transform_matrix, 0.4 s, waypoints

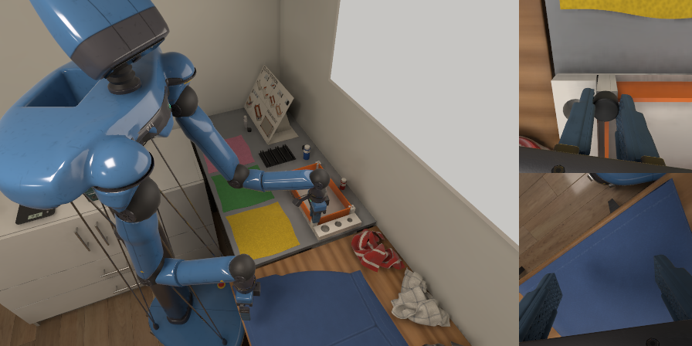R 320 -240 84, 0 0 -100, 0 100 0, 94. L 561 128 81, 0 0 -100, -24 97 0, 25. Base. Camera 434 -691 1133, -8 71 -70, 100 7 -4
right matrix: -1.000 0.000 0.000 0.320 0.000 1.000 0.000 -0.240 0.000 0.000 -1.000 0.084; gripper: 0.094
left matrix: -0.970 -0.244 0.001 0.561 -0.244 0.970 -0.002 0.128 0.000 -0.002 -1.000 0.081; gripper: 0.025
base: 0.000 0.000 0.000

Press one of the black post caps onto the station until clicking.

left matrix: -0.970 -0.244 0.002 0.561 -0.244 0.970 -0.002 0.127 -0.001 -0.002 -1.000 0.074; gripper: 0.001
